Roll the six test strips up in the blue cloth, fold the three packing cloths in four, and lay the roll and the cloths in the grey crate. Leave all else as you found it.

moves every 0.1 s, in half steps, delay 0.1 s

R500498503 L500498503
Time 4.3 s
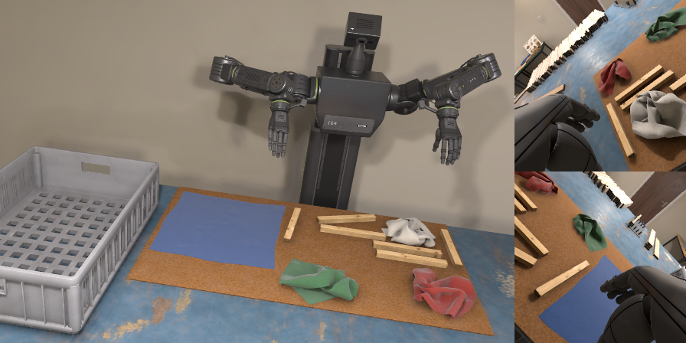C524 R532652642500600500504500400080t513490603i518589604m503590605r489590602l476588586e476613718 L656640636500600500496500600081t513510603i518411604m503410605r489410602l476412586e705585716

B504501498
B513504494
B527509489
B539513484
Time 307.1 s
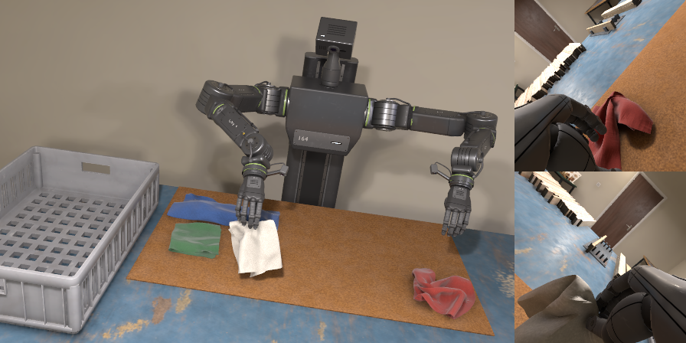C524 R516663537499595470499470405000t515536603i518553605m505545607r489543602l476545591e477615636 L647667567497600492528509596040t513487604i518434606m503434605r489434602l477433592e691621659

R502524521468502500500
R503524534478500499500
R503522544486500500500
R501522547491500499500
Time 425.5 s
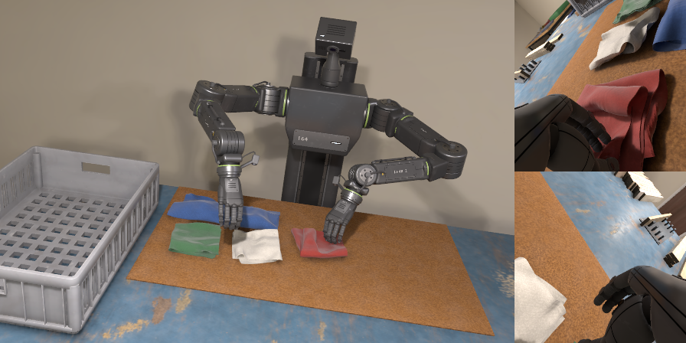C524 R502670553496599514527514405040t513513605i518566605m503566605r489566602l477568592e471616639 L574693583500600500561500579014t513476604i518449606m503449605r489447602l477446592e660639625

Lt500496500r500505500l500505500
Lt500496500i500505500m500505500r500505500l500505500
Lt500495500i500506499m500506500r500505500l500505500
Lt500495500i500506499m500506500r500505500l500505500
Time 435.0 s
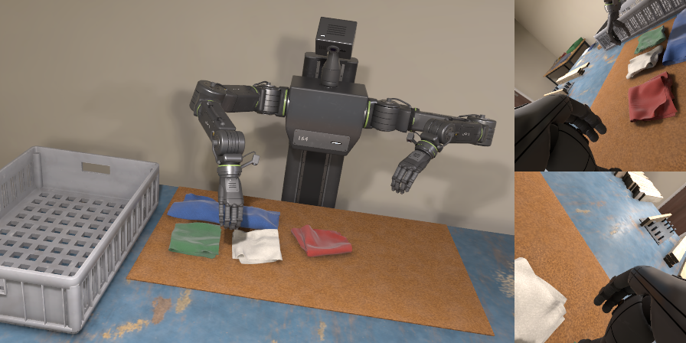C524 R502670553496599514527514405040t513513605i518566605m503566605r489566602l477568592e471616639 L620654598487599488569517570040t513487604i518434605m503435605r489434602l477432592e695628669

R495498528496506499500t500487500i500513500m500513500r500513500l500512498
R492496539496508499500t500483500i500516500m500516500r500515500l500513496
R490496549494512498500t500483498i500517498m500517499r500514500l500512495
R487496557493514500500t500483495i500516495m500517497r500516497l500511493
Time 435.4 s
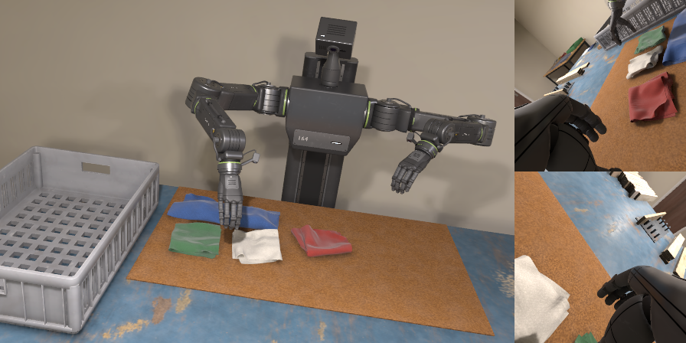C524 R501670557497599511523512403072t513497605i518582606m503582605r489581602l477582589e467615642 L620654598487598488569517570040t513487604i518434605m503435605r489434602l477432592e695628669

R487496564491516499500t500484492i500516491m500517492r500519493l500513491e456480552
R486496568491516499500t499486492i500513492m500513493l499513490e456484555
R488496572492518497500m500508495r500509495
R488498572494518498500t500496497r500504497l499504496
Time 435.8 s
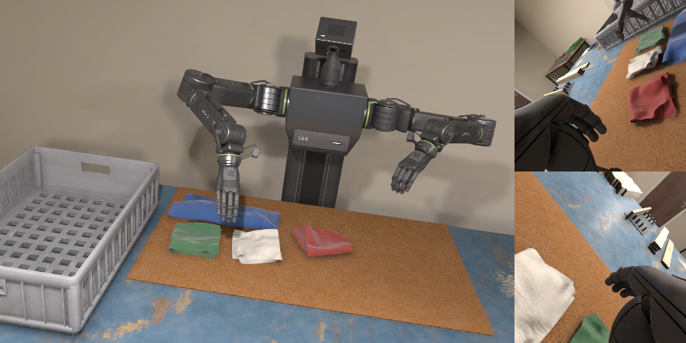C524 R499669568498600506514506401080t512478597i518601597m503601598r489601596l476597579e459612651 L620654598487598488569517570040t513487604i518434605m503435605r489434602l477432592e695628669

R489500571493516500500l500502498
R489502571493516500500l500501499
R492506570491514499500
R493506569491514499500
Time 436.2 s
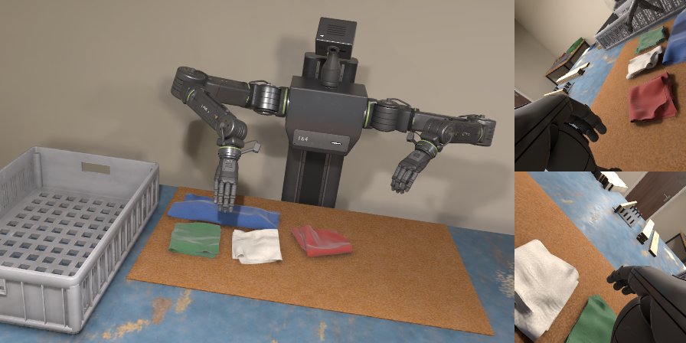C524 R497670580499600501503501400080t512476595i518603596m503603597r489604594l476600576e452613661 L620654598487598488569517570040t513487604i518434605m503435605r489434602l477432592e695628669

R495510565493512500500
R496512561496512499500e479512539
R498514555496510499500
R497514549497510500500
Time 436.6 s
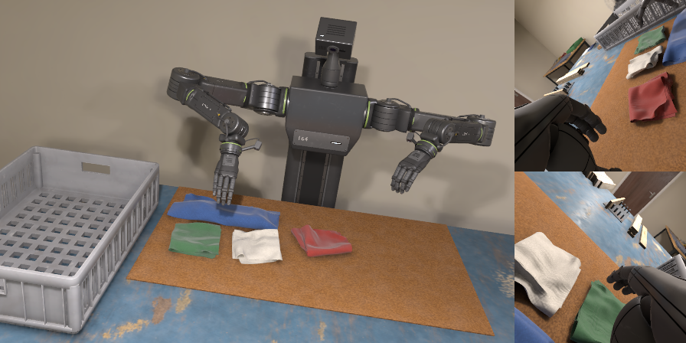C524 R496672591499600496496496400080t512476595i518603596m503603597r489604594l476600576e447616670 L620654598487599488569517570040t513487604i518434605m503435605r489434602l477432592e695628669

R499514543497508500500
R498512538497506500500
R500510532497506500500
R499508526
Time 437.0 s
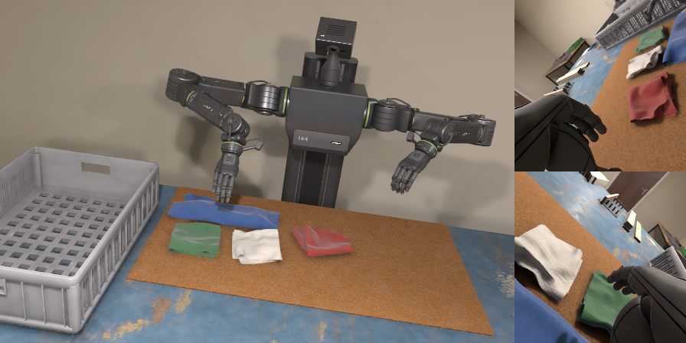C524 R496674598499600494491494401080t512476595i518603596m503603597r489604594l476600576e445618675 L620654598487599488569517570040t513487604i518434605m503435605r489434602l477432592e695628669

R501506520498504499500
R500504514
R500502510
hold
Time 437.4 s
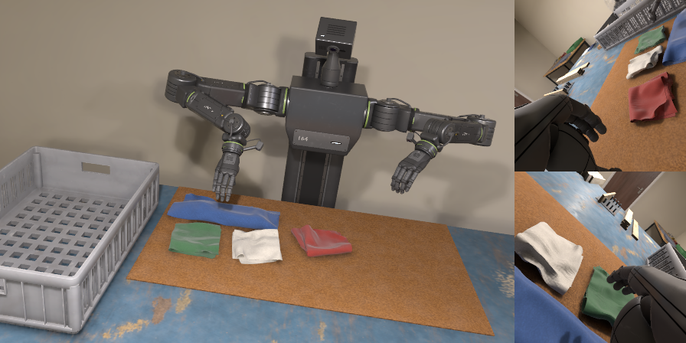C524 R496675601499600493489493401080t512476595i518603596m503603597r489604594l476600576e444620678 L620654598487599488569517570040t513487604i518434605m503435605r489434602l477432592e695628669

hold
hold
R499508504t500501501i500497502m500497502r500497502l500497503
R500518507t500503503i500495504m500495504r500495504l500495504
R500530510i500495503r500495504l500495504
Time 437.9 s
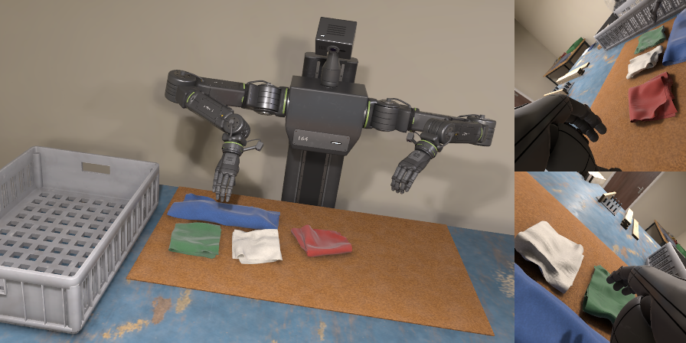C524 R496676601499600493489493401080t512476596i518601597m503601598r489602595l476599577e443620678 L620654598487599488569517570040t513487604i518434605m503435605r489434602l477432592e695628669

R500536510t500503502i500495503m500495503r500495503l500496503
R500540507t500503501
R501540506t500503501
R500540503t500503501
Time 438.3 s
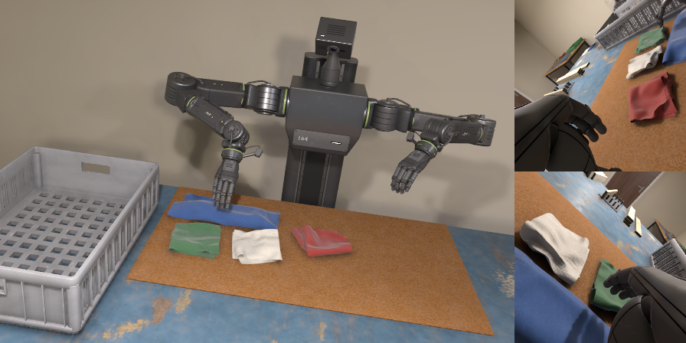C524 R496682602499600493489493401080t512481598i518596600m503596602r489597598l476594581e443623678 L620654598487599488569517570040t513487604i518434605m503435605r489434602l477432592e695628669

R500540503t500505502i500496501m500498500
R499540502t500499500i500499500m501500500
R500538503t500502501i500498501m500499500
R500530503t500510503i500496502m500497501
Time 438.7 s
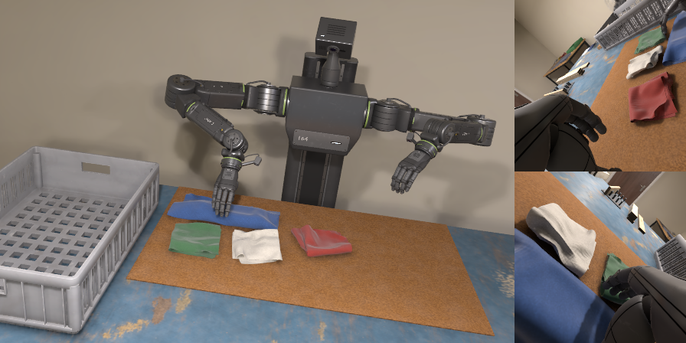C524 R496689602499600493489493401080t512483600i518593601m504595602r489597598l476593581e443625676 L620654598487599488569517570040t513487604i518434605m503435605r489434602l477432592e695628669

R500522503t500502501i500502499m499500500
Rt501497499i500503499m500502500
R499504502
Rt500497499
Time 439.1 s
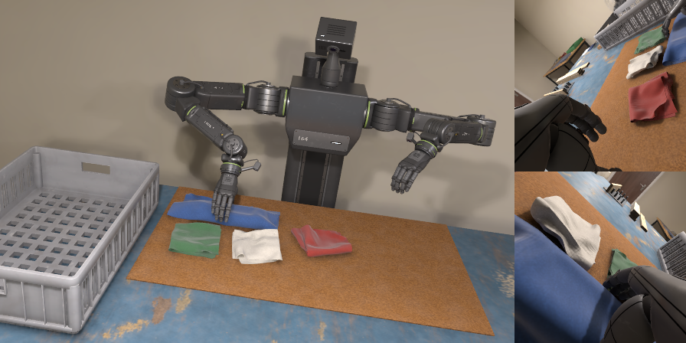C524 R496693603499600493489493401080t513485601i518595601m503595602r489597598l476593581e444626675 L620654598487599488569517570040t513487604i518434605m503435605r489434602l477432592e695628669

hold
hold
Rt500505503i500494503m500494503r500495503l500495504
hold
Rt500506503i500495503m500494503r500495503
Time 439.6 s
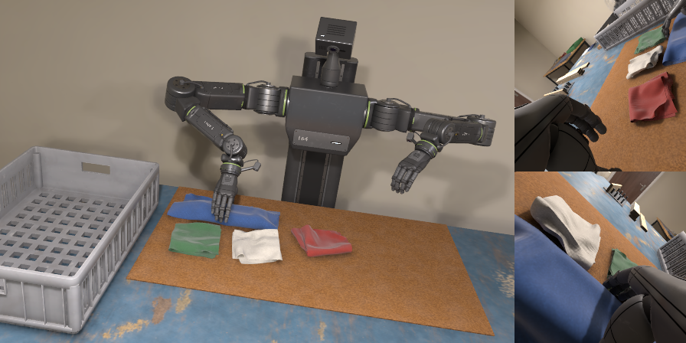C524 R496693603499600493489493401080t512485602i518593602m503593604r489594600l476591583e444626675 L620654598487599488569517570040t513487604i518434605m503435605r489434602l477432592e695628669

Rt500506502i500496502m500495501r500495502l501496503
Rt500505501i500496501m500495500r500495501l501496502
Rt500504501i500496501m500496500r500495500
Rt500501501i500496501m500495500r500495500l500495502
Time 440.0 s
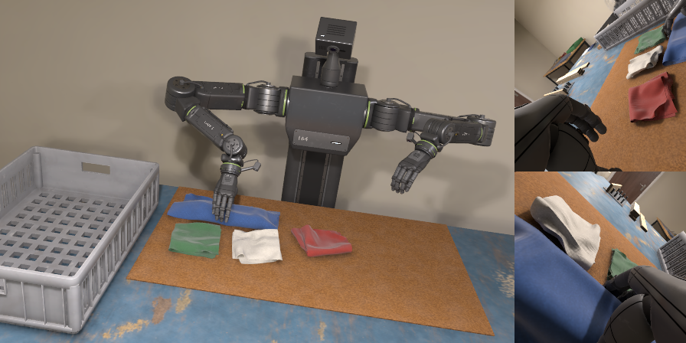C524 R496693603499600493489493401080t513493604i518587605m503586605r489588602l477584588e444626675 L620654598487599488569517570040t513487604i518434605m503435605r489434602l477432592e695628669

Rt500503500i500493500m500495500r500495500l499495502
Rt500506500i500494500m500495500r500495500l499495502
Rt500503500i500496500m500495500r500495500l500494502
Rt500502500i500495500m500495500r500495500l500495501
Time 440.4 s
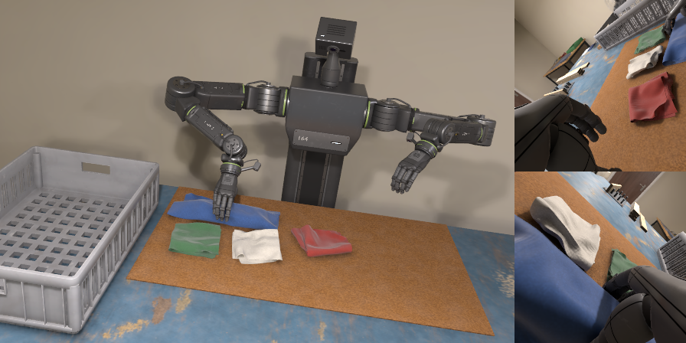C524 R496693602499600493489493401070t513497605i518579605m504580605r489581602l477576591e444626675 L620654598487599488569517570040t513487604i518434605m503435605r489434602l477432592e695628669

Rt500502499i500495500m500495500r500495500l500496500
Rt500504500i500495500m500495500r500495500l499498499
Ri500495500m500495500r500495500l499499499
Rt500506500i500495500m500495500r500495500
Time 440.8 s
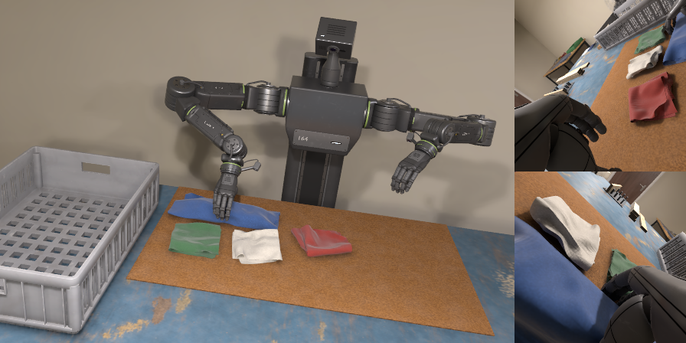C524 R496693602499600493489493401064t513498604i518575605m504576605r489575602l477571593e444626675 L620654598487599488569517570040t513487604i518434605m503435605r489434602l477432592e695628669

Ri500495500m500495500r500495500l500496500
Rt499506500i500495500m500495500r500495500l500495500
Rt499502500i500495500m500495500r500495500l500495500
Ri500494500m500495500r500495500l500495500
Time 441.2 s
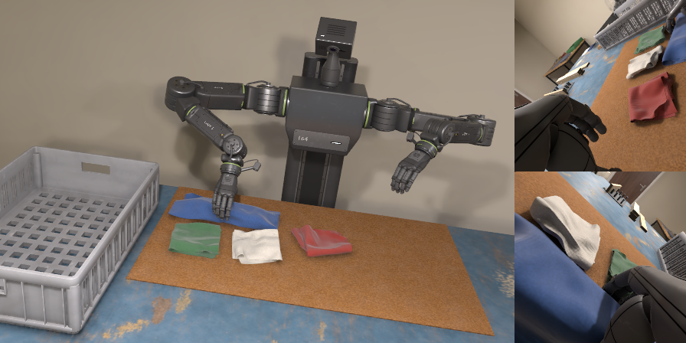C524 R496693602499600493489493401061t514499604i518572605m503573605r489570602l477569592e444626675 L620654598487599488569517570040t513487604i518434605m503435605r489434602l477432592e695628669

Rm500495500r500495500l500494500
Rt499503500m500495500r500495500l500494500
Ri500495500m500495500r500495500l500494500
Ri500495500m500495500r500495500l501499500
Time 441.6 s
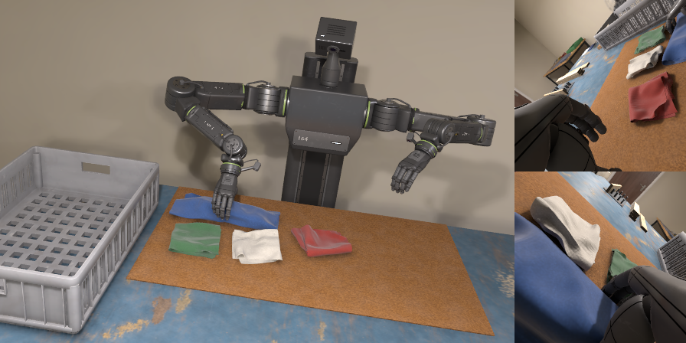C524 R496693602499600493489493401060t514497604i518570605m503570606r489568602l476566591e444626675 L620654598487599488569517570040t513487604i518434605m503435605r489434602l477432592e695628669

Rt498503501i500495500m501494500r500495500
Rr501494499
Ri501500500
Rt499503501i500501500m500494500r500494499
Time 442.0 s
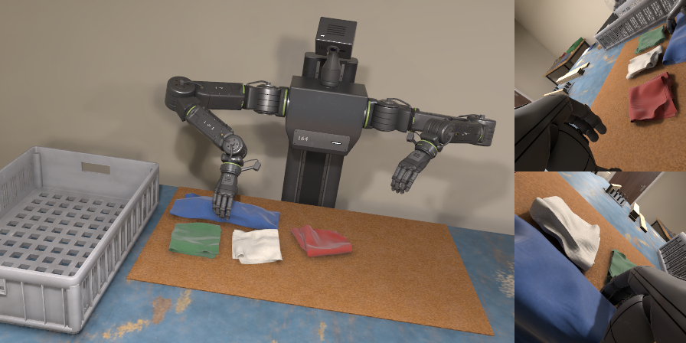C524 R496693602499600493489493401061t514494604i518568605m503567606r489566603l477566591e444626675 L620654598487599488569517570040t513487604i518434605m503435605r489434602l477432592e695628669

Ri500499500m500499500r500499500
Rt499514502i500494500m500496499r500498499l500499500
Rt500526501i500489499m500493498r500497499l500498500
Rt500533500i499485498m501491498r500496499
Rt500532499
